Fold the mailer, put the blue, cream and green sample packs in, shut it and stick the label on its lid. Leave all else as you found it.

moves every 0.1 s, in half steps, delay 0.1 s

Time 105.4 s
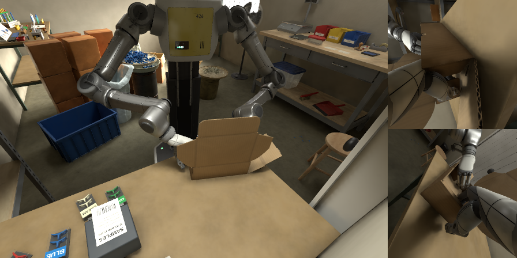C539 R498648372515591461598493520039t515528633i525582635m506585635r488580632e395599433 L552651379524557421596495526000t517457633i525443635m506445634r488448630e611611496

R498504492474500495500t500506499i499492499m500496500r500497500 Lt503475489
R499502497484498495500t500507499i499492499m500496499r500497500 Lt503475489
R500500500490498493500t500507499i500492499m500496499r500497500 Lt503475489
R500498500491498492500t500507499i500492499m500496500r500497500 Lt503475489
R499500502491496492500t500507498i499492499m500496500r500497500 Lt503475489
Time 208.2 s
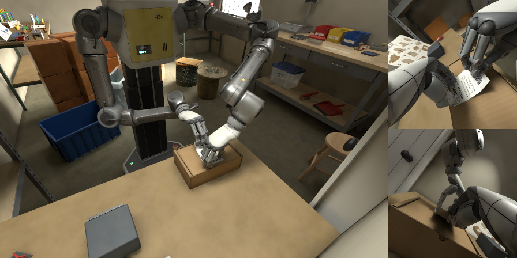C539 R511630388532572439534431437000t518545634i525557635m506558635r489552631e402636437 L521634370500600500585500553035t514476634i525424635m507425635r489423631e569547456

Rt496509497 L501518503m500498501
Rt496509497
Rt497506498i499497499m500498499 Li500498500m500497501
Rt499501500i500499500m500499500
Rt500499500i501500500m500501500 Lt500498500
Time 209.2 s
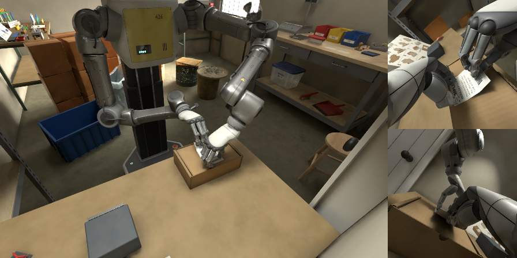C539 R511630387532572439534431437002t517543634i526560635m506561635r489555631e402636436 L521634370500600500585500553035t514475634i525424635m507424635r489423631e569547456

Rt498489500i500507500m500506500r500509500 Lm500496502
Rt498489500r500510500 Li499498501m500495502
Rt499492500i500502500 Li500500501
Rt499494500m500501500 Li500501500
R494496506
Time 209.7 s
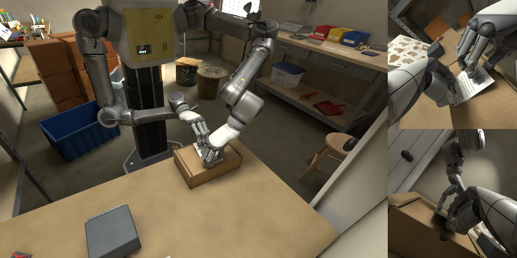C539 R512630387532572438534431437019t516532634i525567635m506567635r489567631e402636436 L521633370500600500585500553035t514475635i525423636m507424635r489423631e569547456

R485494519 Lt500499500
R478490533
R474488543t500498500e484508521
R473490535500496500500t500499500i499505500m500504500r500505500e476506511 Lt500501500
R456488509503486502500t499497500i499508500m500508500r500508500e442500486 Lm499497502
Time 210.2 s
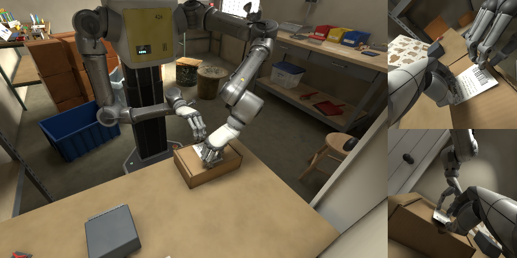C539 R506628395533572439534430437022t515529634i525568635m506568635r489568631e398637440 L521634370501600500585500553034t515474634i525424635m507423635r489423631e569547456

R435486486505474503500t499493500i500511500m500510500r500511500e406488457
R426482471505466503500t498491500i500511500m500511500r500511500e384474436 Lt500501500
R424482462505464503500t498489500i500511500m500511500r500511500e377458424 Lt500501500
R430482461503464502500e379442418 Lt500501500
R441488462504466505500e388430415
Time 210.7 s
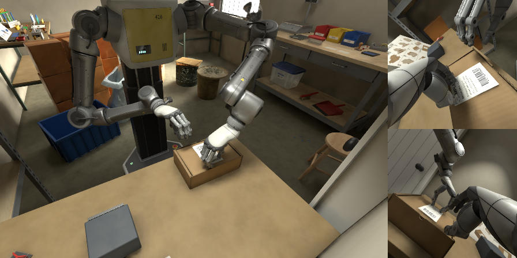C539 R488624389547575454554434448051t513517634i525584635m506584635r489585631e367628424 L521634370500600500585500553035t514475634i525424635m506424635r489423631e569547456

R461498458506466506500t500499500
R481508456504464508500 Lm500495502
R501518455504466508500 Li500498500
R513526454506466509500 Lm501495503
R519528453507466512500 Li501498501
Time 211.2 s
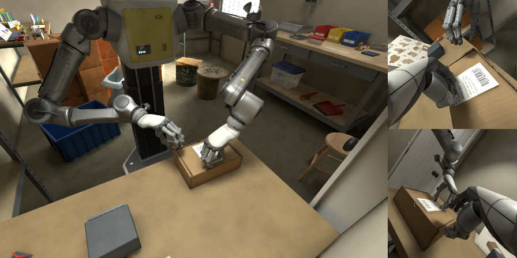C539 R484627378553581475574441466053t513516634i525585635m506586635r489586631e352608402 L521634370500600500585500553035t514475634i525424635m506424635r489423631e569547456

R518530454505468510500 Lm501494503
R514538464504476508500
R510544478502486504500
R505546492501494503500 Lm500493503
R503542499 Li500499500
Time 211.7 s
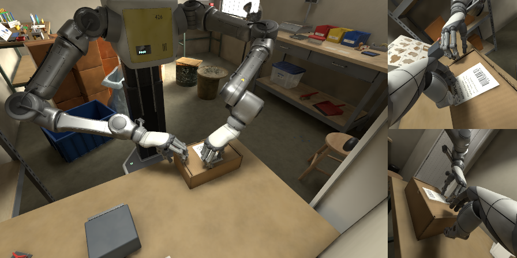C539 R487638370551585487582447480053t513516634i525585635m506586635r489586631e354599392 L521634370500600499584501553035t514475634i525424636m507425635r489423631e569547457

R502524501 Lt500500501
hold
Rm500498501 Lm500492503
hold
Rm500497501 L501518506
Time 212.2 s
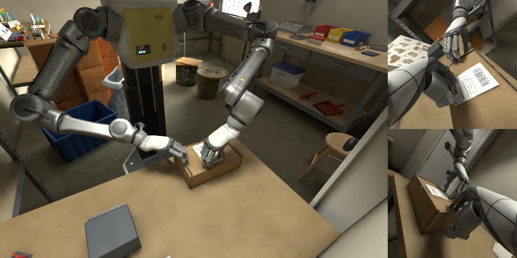C539 R487640371552584487582446480055t513516634i525586635m506588634r489586631e355602394 L521633370501600499585500553035t514475635i525423636m507424635r489423631e569547456

Rm500496502 L500514507i500501500
L498510511
L489510524m500492502e503492502
Rm500496502 L482510538m500492502
L480510545t500500499
L480510545m501495502
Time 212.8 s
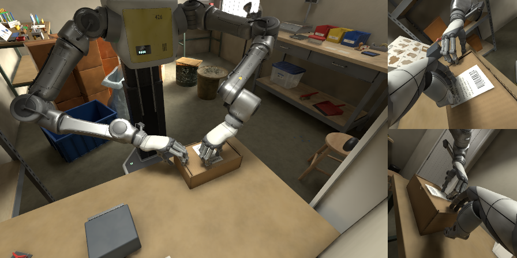C539 R487639370553584486581445480054t513516634i525586635m506587635r489586631e354602394 L518633375500600499585500553037t514475635i525424636m506420636r489423631e571543459

L480510545m501497501
Rm500496501 L479510543m502499501
L480510545m502500501e506482506
Rm501495501 L480508545m501501501e502480501
L486508543m501501501
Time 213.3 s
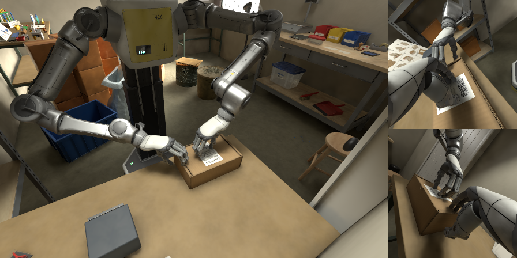C539 R487639370553584486581445480054t513516634i525586635m506586636r489586631e354602394 L513634385500600499585501553037t514475634i525424636m507420636r489423631e573537461

L497508541m501501501
L516508534
Rm500495500 L531506522m500501501
L535506501m500502500
Rm499495500 L530508479m499503500
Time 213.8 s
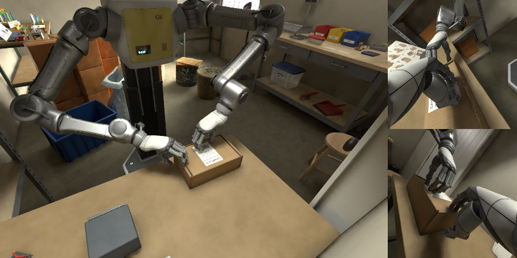C539 R487639370553584486581445480054t513516634i525586635m507587636r489586631e354602394 L515634392500600499585501553037t514475634i525424636m508420636r489423631e576536466

L525506469m499503500
Rm500495500 L525506466
L523506465m499500501e488520482
Rm500494500 L526506464m499498501e488518482
L524506463i499499500e486522481
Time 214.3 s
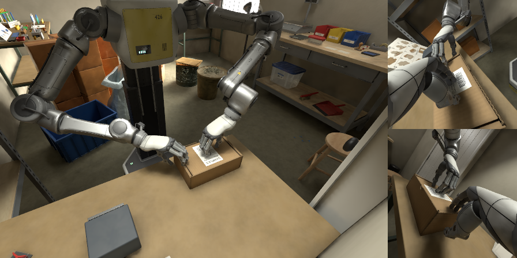C539 R487639370553584486581446480054t513516634i525586635m506586635r489586631e354602394 L521634383499600500585501553034t514475634i525424635m507426635r489423631e574542463

L524506463m500497501e487522484
L526506464m500496502
L524506468
L515506481i500499500m500496502
Li500499500m500495502
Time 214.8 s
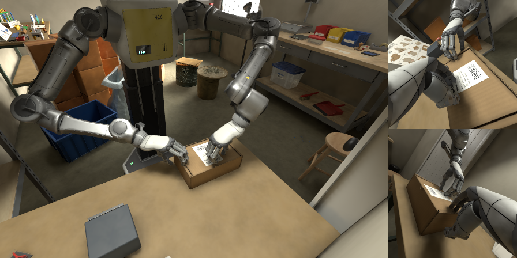C539 R487639370553584486581446480054t513516634i525586635m506586635r489586631e354602394 L526634373499600500585501553034t514475634i525424635m506426635r489423631e571546460

Rm500493501 L504508501
Lm499494502
R500502500 L503498502
R495468497504502505500 L507466507500498500500
R481432492502504504500t500498500i500502500m500496499r500503500 L515434517500496500500t500503500i500497500m500492501r500498500e519452522
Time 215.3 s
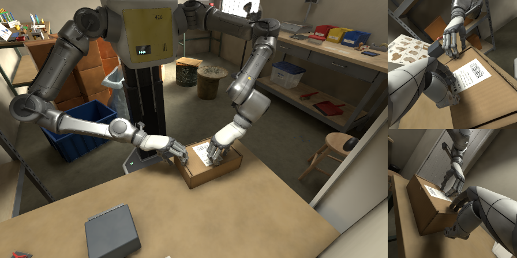C539 R486637370552585487582447479051t513516634i525586635m506582636r489586631e354599392 L527631373500600500584501554037t514475634i525423635m506420636r489423631e572544461

R453420488502510504500t499494500i500505500m500507499r500506500 L530432541499492502500t499506500i500494500m501495499r500494500
R429432484501516506500t499491500i500509500m500514499r500509500e445426485 L544450565495488504500t498509500i500491500m501494499r500491500
R421442479501518506500t498489500i500510500m500515500r500510500 L554462574494486506500t498511500i500490500m500494499r500489500
R421446475501518506500t498489500i500511500m500514500r500511500 L559468574496486507500t498511500i500490500m500491499r500489500e540474586
R420450472503518507500 L558472572498486506500t498511500i500489500m500490500r500489500
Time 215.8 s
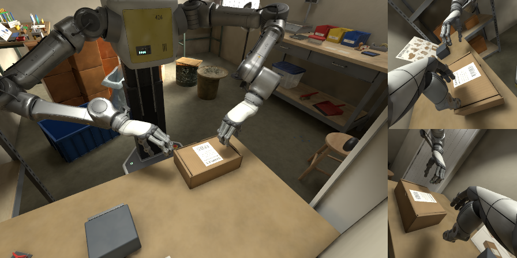C539 R468619364546587482580451467077t511504634i525598635m506597636r489598631e338580390 L539618388496600495578506562060t512487634i525411635m506411635r489410632e584532481

R428454475501516506500 L557472571498486506500t498511500i500489500m500489500r500489500
R457472486499510504500 L555472572497486505500t499509500i500491500m500491500r500491500
R488490497 L555470572496486507500e518484589
L557470571496488507500
L551474564497488505500
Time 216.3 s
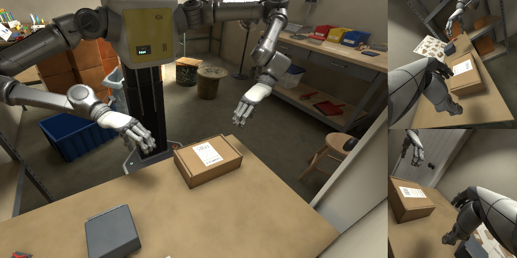C539 R458612361542588479579453460085t510500634i525602635m506602635r489602631e330570392 L555609407492599490569513572085t510499634i525399635m506398635r489398632e591527507

L530484539
hold
hold
hold
hold
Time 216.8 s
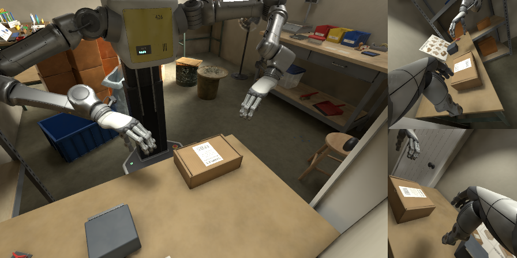C539 R458613360542588479579453460085t510500634i525602635m506602635r489602631e331570392 L559608411491599490566514574085t510500634i525399635m506398635r489398632e591526513

hold
R499498504 L499498504
R499498504
hold
L499500502
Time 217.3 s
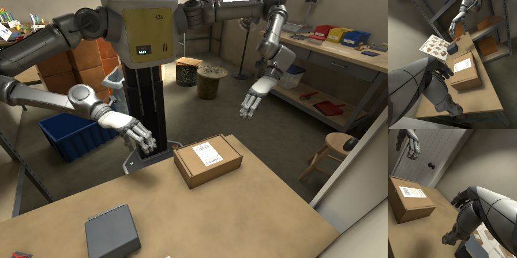C539 R458613361542588479579453460085t510500634i525602635m506602635r489602631e331570392 L559607411491599490566514574085t510500634i525399635m506398635r489398632e591526513

hold
hold
hold
hold
hold
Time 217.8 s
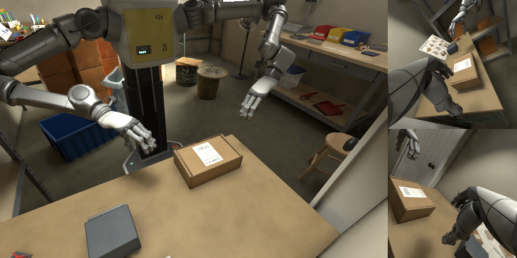C539 R458613361542588479579453460085t510500634i525602635m506602635r489602631e331570392 L559608411491599490566514574085t510500634i525399635m506398635r489398632e591526513

hold
hold
hold
hold
hold
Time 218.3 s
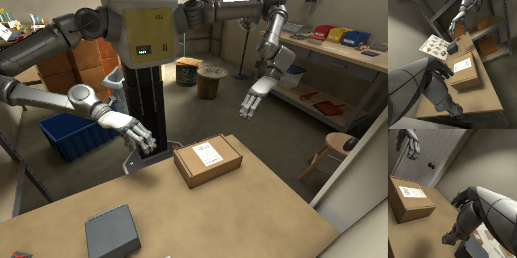C539 R458613361542588479579453460085t510500634i525602635m506602635r489602631e331570392 L559608411491599490566514574085t510500634i525399635m506398635r489398632e591526513

done
